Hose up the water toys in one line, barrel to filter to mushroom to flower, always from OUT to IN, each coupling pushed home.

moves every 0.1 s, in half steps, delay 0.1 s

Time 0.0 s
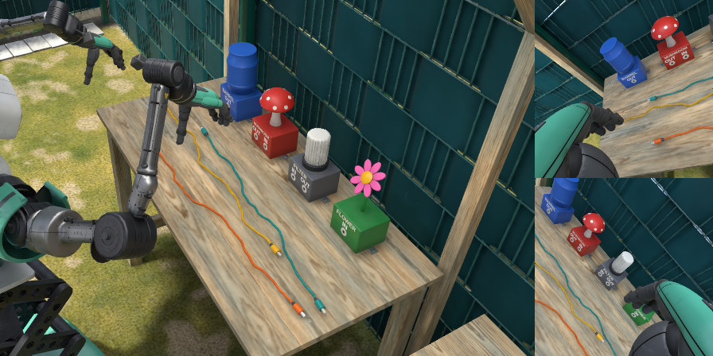C541 R475693516500600501565499576096t515488623i521606624m504606625r487607622l472604602e445711447 L401715604499600500435499424096t515512623i521394624m504394625r487393622l472396602e311700612

hold
B502500499
B506500498
B511500496
B517500493
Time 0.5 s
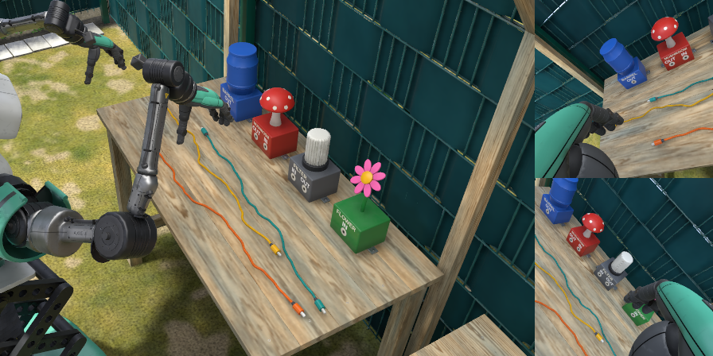C541 R475693516501600501565499576096t515488623i521606624m504606625r487607622l472604602e445711448 L402715604499600500434499425096t515512623i521394624m504394625r487393622l472396602e311700612

L503502504 B523500491
B528500489
B532500488
B536500487
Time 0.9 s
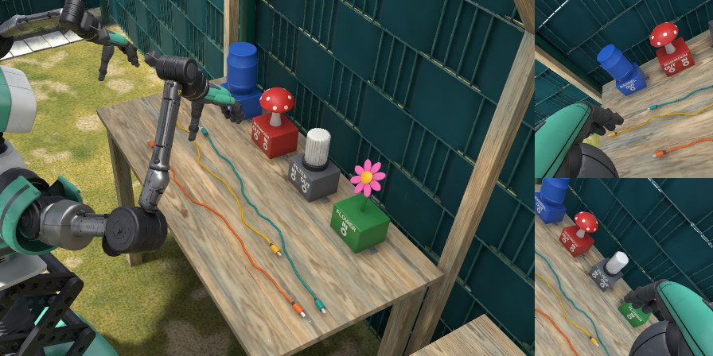C541 R484693521500600501567499574096t515488623i521606624m504606625r487607622l472604602e451711453 L413715611499600500432499427096t515512623i521394624m504394625r487393622l472396602e323700622

B538500486
B540500485
B540500484
B541499484
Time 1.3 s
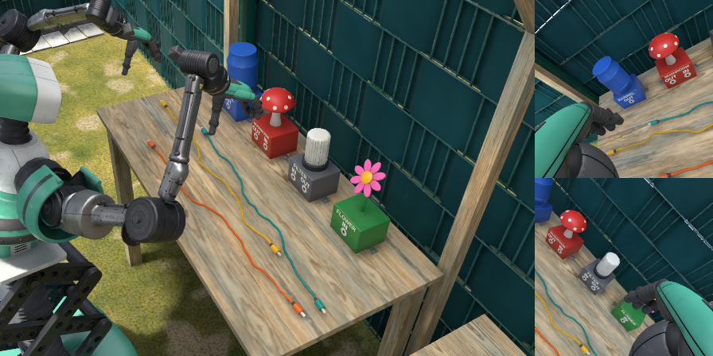C541 R494693526500600501570499571096t515488623i521606624m504606625r487607622l472604602e458711459 L427715619499600500429499429096t515512623i521394624m504394625r487393622l472396602e335700632

B540499484
B538500485
B535500487
B532500488
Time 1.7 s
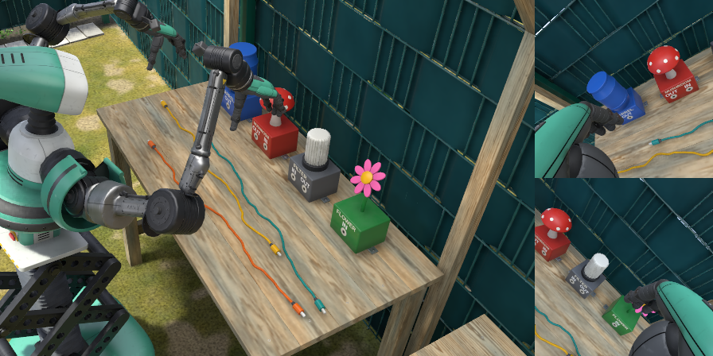C541 R506694531500600500573499568096t515488623i521606624m504606625r487607622l472604602e467711465 L443715626499600500426499433096t515512623i521394624m504394625r487393622l472396602e352700644

B528500490
B523500491
B517500493
B511500495
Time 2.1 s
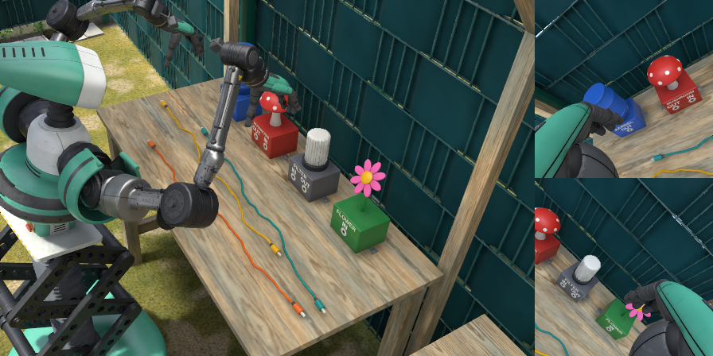C541 R514694535500600500575500566096t515488623i521606624m504606625r487607622l472604602e474711470 L454715632499600499424499435096t515512623i521394624m504394625r487393622l472396602e364700652

B506500498
R493496497
hold
hold
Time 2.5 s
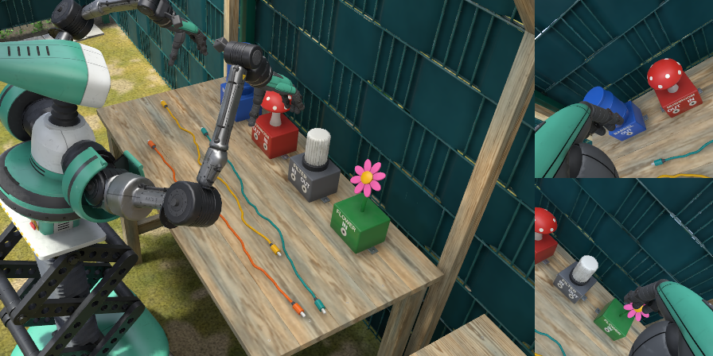C541 R515693535500600501576499565096t515488623i521606624m504606625r487607622l472604602e475711471 L456715632499600500424499435096t515512623i521394624m504394625r487393622l472396602e368700654

hold
hold
hold
Li499500500m500510500r500504501
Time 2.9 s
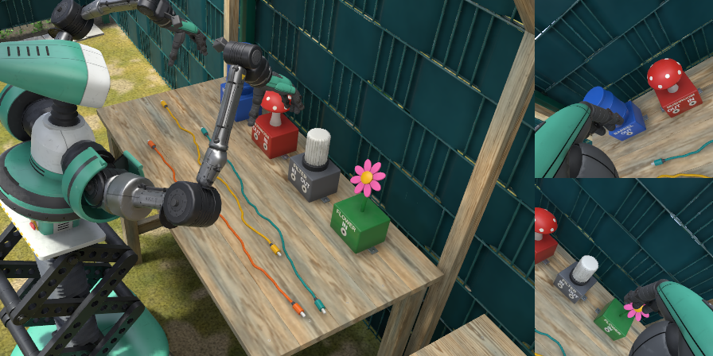C541 R516693535500600500576499565096t515488623i521606624m504606625r487607622l472604602e475711471 L456715632499600500424499435096t515512623i521394624m504394625r487393622l472396602e368700654

Li497500500m500534493r500524499l501512505
Li495500500m501555471r501558481l504543504
Li495500500m502550457r502560455l507563481
Lm502528461r503539449l506551456
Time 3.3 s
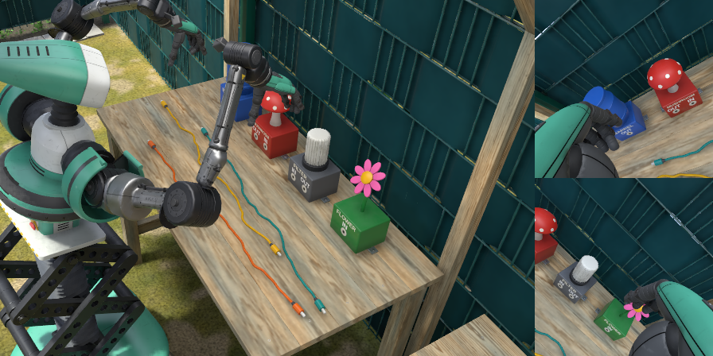C541 R515693535500600501576499565096t515488623i521606624m504606625r487607622l472604602e475711471 L456715632499600500424499435075t515512623i517395624m505448599r488449603l476439605e368700654

Lm501508479l503523456
Lm501503492r501501488
Lm500500495r500500497l500499494
Lm500500496r500499496l500499497
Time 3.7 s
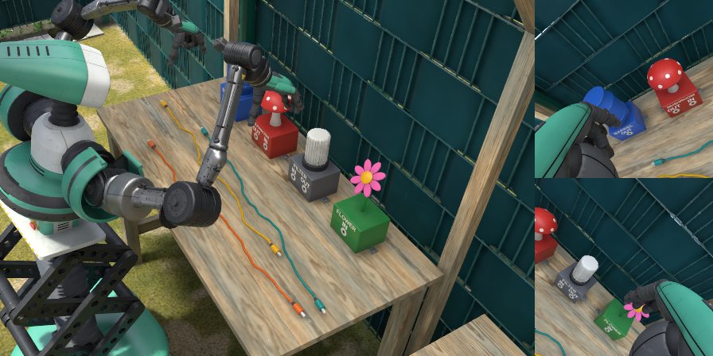C541 R515693535500600501576499565096t515488623i521606624m504606625r487607622l472604602e475711471 L456715632499600500424499435071t515512623i515395624m506457577r490461570l479462562e368700654

hold
Lr500500498
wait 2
Rm500497500
Ri498500500m500480498r500487501l500497502
Ri496500500m501453483r500460494l502476507
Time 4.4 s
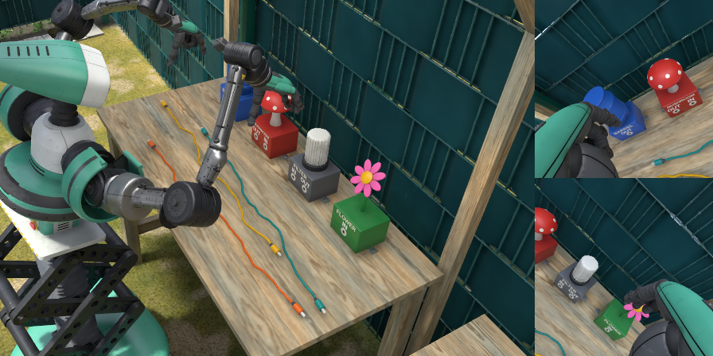C541 R516693535500600501576499565096t515488623i521606624m504606625r487607622l472604602e475711471 L456715632499600500424499435072t515512623i515395624m506457575r490460566l478461560e368700654

Ri495500500m502444459r502439468l506444494
Rm502460454r503449451l507439465
Ri498500500m501484467r502475452l504461454
Rm501497486r501495473l502490464
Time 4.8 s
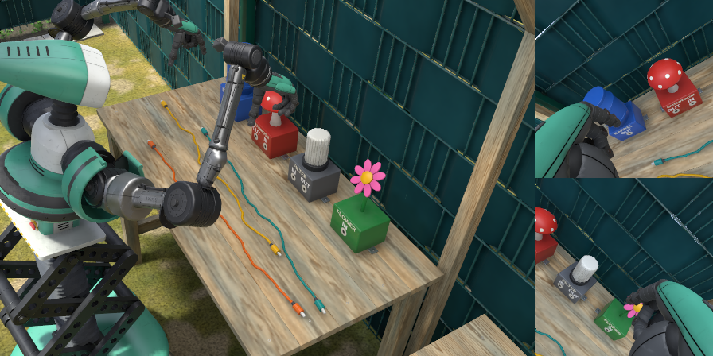C541 R516693535500600500576499565073t515488623i516605624m505547589r489545593l477549597e475711471 L456715632499600500424499435072t515512623i515395624m506457575r490460566l478461560e368700654

Rl500500488
Rl501500497
Rm500500499l501500498
hold
hold
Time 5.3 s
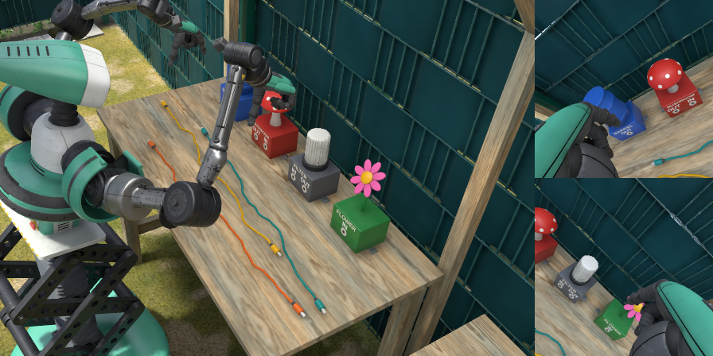C541 R516693535500600501576499565072t515488623i516605624m506544574r490540566l479538561e475711471 L456715632499600500424499435072t515512623i515395624m506457575r490460566l478461560e368700654

hold
Rl500501499
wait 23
R504524487495500497500t500504501i500496501 L492516501505500503500t500496501i500510502
R508550473491502493500t500510501i500491501e505546479 L484536502509502507500t500490502i500516502
R514572459486502490500t500511501i500489501e501564469 L478554501511502508500t500489501i500516501
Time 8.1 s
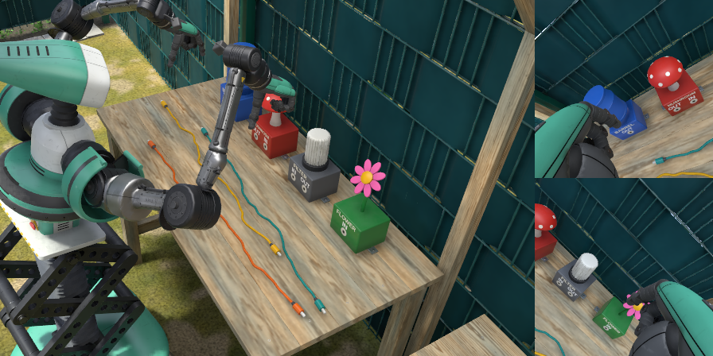C541 R516698532503600497576499565065t515492624i516601625m506544574r490540566l479539560e476716469 L454719633497600503424499436063t515508624i515404626m506457575r490460566l478461560e367701655

R517584453484502488500t500513500i500487500 L476562502514502510500t500487500i500511500
R519592449484504488500t500512500i500487500 L472570504516502512500t500490500i500511500
R519594449484504488500t499513500i499487500 L468572503518502513500t500489500i500512500
R519594449484502488500t500514500i500487500 L466574503518502513500t500488500i500512500e489512510
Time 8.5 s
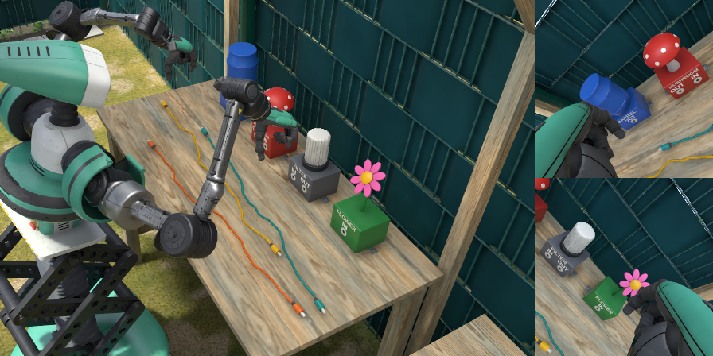C541 R521717522511598486578500563042t515508624i515584625m506544574r490540566l479539560e472730460 L448733634489598514423501437041t515494625i515419626m506457575r490460566l478461560e364705658

R517594449482502489500t500513500i500488500 L468576503517504516500t500489500i500505500e491510507
R517594449482502487500t500510500i500495500 L468576505516504514500t500490500i500504500
R519596449482502487500t500502500i500496500 L468578505516502514500t500498500i500506499r500500499
R519594449484504488500t500501500 L468576505518502513500t501480496i503525494m500500498r500499498l501500498
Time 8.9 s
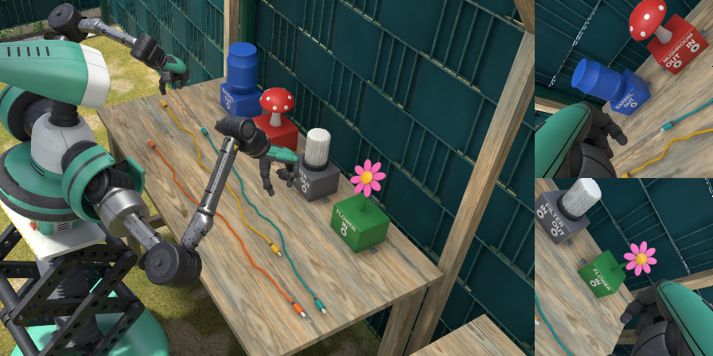C541 R525737510520594474579501562024t515520624i515574625m506544574r490540566l479539560e463744452 L441749635480594526421501439025t515482625i515427625m506457574r490460566l478461560e363708660

R519596449484504488500t500502500i500496500e441556468 L468576503518502513500t500498500i500501500m500499500r500499500l501500500
R519596449482502487500t501515497i501484497m500500498r500500498l500500498e440554475 L468576503518504513500t500490498i500506499m500500499r500500499l500500499
R519594449482502487500t500503500i500497500m500499500r500500499l500499500e438550479 L468576503516504514500t499506501i498487502m500500501r500500501l500500501
R519594449484504488500t500498500i499504500m500500501r500500501e434540480 L468576503516502514500i499493501e513496494
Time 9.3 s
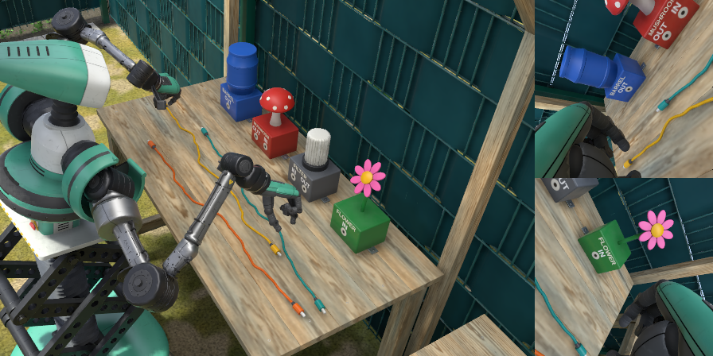C541 R530757499528588462580501560010t515528623i516563624m506544573r490540565l479539559e451755447 L434765636472588539419501441013t515473623i516435624m506456574r490460565l479461559e364711661

R519596449484504488500r500500501l500500501e435534481 L468578505516502514500e519492491
R518596447484502486500e435526485 L470576504518502513500e527502494
R518594447484502486500e439520487 L470576502518504511500e536512495
R518590447484502486500e448516492 L472570502516504512500e540500486
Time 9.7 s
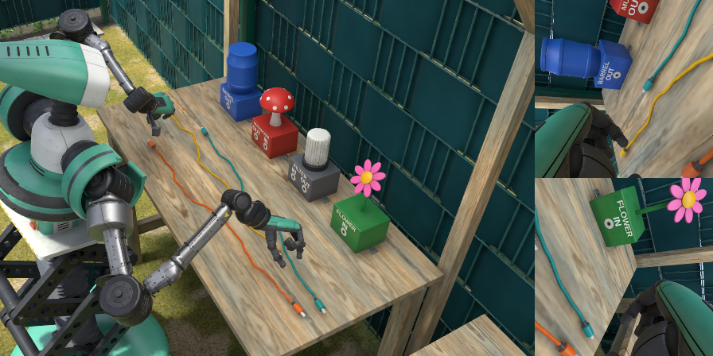C541 R534777488534580451582500558021t515522624i515573625m506544575r490540566l478539560e438761443 L427781638465579550418501442021t515478624i515428625m506456574r490460566l479461560e370712660

R517582451484502488500e459512494 L476560504514502510500e538496484
R514568457486502490500e471508496 L482548503511500508500e537504488
R511550468491502493500e482506499 L486536502507502507500e525512492
R508526483495500497500 L492520501505502503500
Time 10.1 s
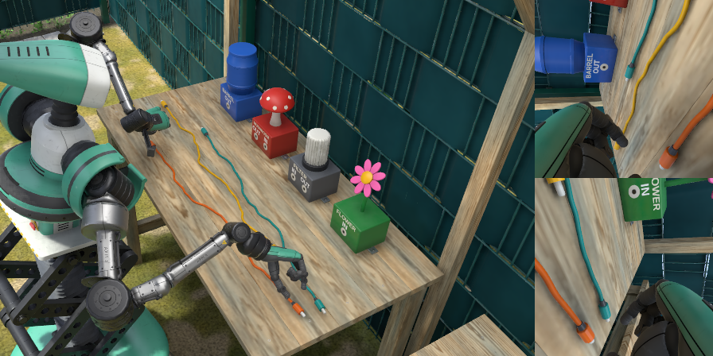C541 R538791479538573443583500556022t515522624i515573625m506544575r490540566l478539560e431763443 L423791638461573557417500444021t515478624i515428625m506456574r490460566l479461560e377712657

L496506501502500502500
R498500500
hold
R500502502t500502500i500499500 L500502500t501497500i500503500
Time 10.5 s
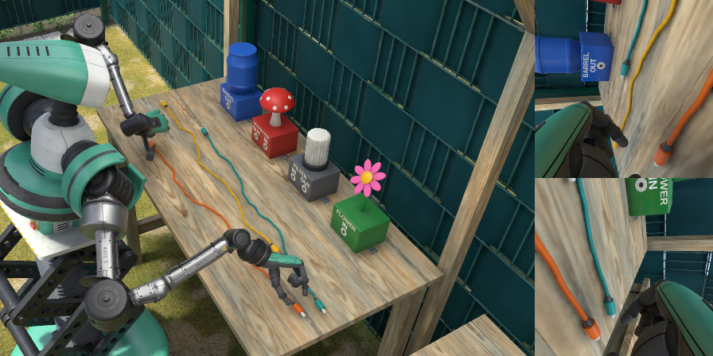C541 R538792478539572443582500557022t515522624i515573625m506544575r490540566l478539560e431763443 L422792639461572558417500444021t515478624i515428625m506457574r490460566l479461560e378712657

R503514504500498498500t500504500i500497500 L500516500t501495499i501505499l500500499
R505528505500496498500 L502534500498498500500t502480495i502520495m500500498r500500498l500500498
R505540503i500497500 L502546500t500500501i500501500m500500501r499500500l500501500
R505542503500498500500t501510498i502490498m500500499r500500499l501500499e500506502 L500550500500498498500t501488497i501512497m500500499r500500499l500500499
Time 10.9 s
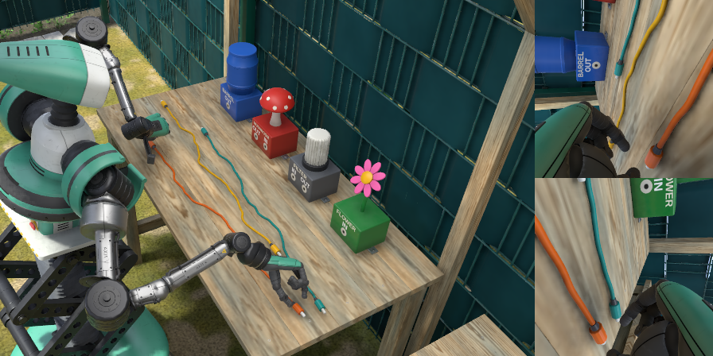C541 R539797479541572443581500558017t515525624i515570625m506544575r490540566l478539560e431763443 L422798638460572557418499443002t516466622i516441623m506457573r490460565l479461559e380716657

R502536502500498500500t500500501i500499500m499500500r500500501l501500500e499512504 L500544500500498498500t499509503i499491503m500500501r500500501l500500501
R500526500t500506499i500494499m500500499r500500499 L500532500
R498516500t501516495i502485496m500500497r500500497l500500498 L500516500i499490502
Rt500497500i500502501m500500501r500501500l499500500 Li499496500
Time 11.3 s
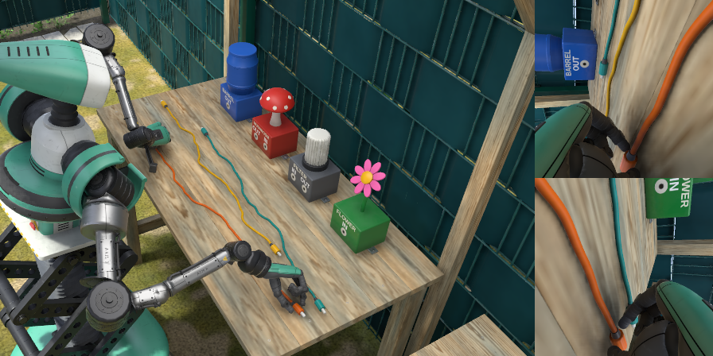C541 R539803479541572444581500559009t515530624i516565624m506544574r490540566l479539560e431764443 L422805638460572556419500442012t515473624i516435625m506457574r490460566l478461559e383720657

Ri499506502m500500501r500500501l500500501
Rt499490502i498508502l500500501 Lt501502500i499498500
Rt500495501i499507501
Rt500502500i500499500 Lt502496500i500502500
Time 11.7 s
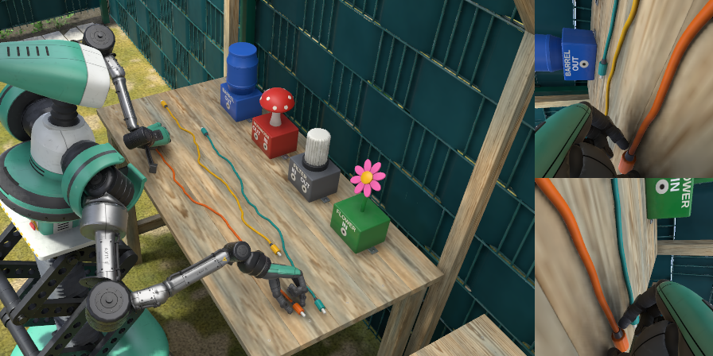C541 R539803479541572444581500559016t515525624i515568626m506544574r490540566l478539560e430764443 L422805638460572556418500442015t514474624i515432625m506457574r490460566l478461560e383720657

R502500498t500507500i500495500 L498500502t501495500i500504500
R503498495t500506500 L497500505
Rt500505500i500494500 Lt501495500i500505500
Rt500504500i501494500 Lt501496500i500505500
